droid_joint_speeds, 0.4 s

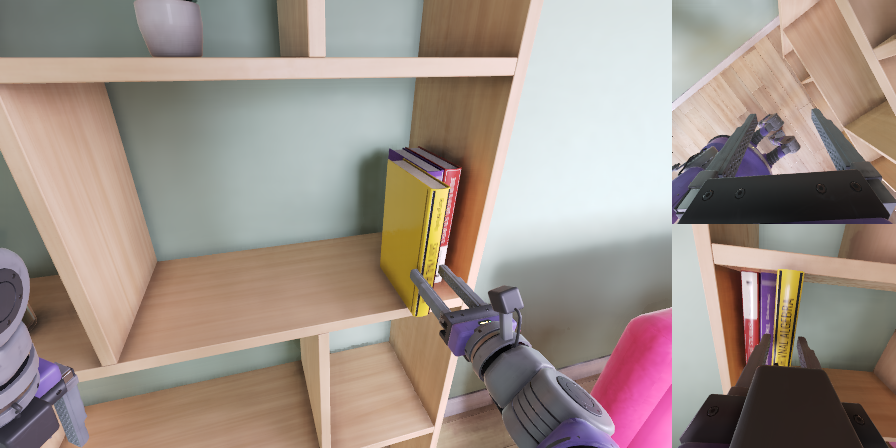R joints 26 -31 82 122 29 61, 469 -280 1011, 100 0 2, 0 100 0, 39. L joints -1 -17 49 -11 70 -115, 331 214 958, 11 18 -98, 87 -50 0, 80. Torso joints 21. Head -15 27. Camera 96 -24 1321, 86 -23 -46, -26 -97 0

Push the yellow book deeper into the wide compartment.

[-0.04, -0.21, -0.07, 0.04, -0.04, -0.05, 0.51, 0.00, 0.00, 0.00, 0.00, 0.00, 0.00, 0.00, 0.000, 0.00, 0.00]
